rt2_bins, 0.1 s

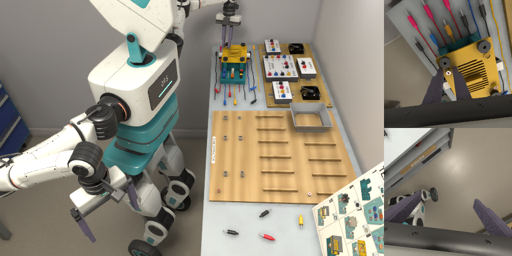R 219 -470 229, 0 0 -100, -40 -92 0, 128. L 120 736 100, 0 -21 -98, 100 1 0, 22. Base. Camera 640 -770 993, -33 64 -69, 91 41 -6

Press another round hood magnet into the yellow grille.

0 128 128 128 128 128 128 0 129 126 133 128 128 128 211 128 128 128
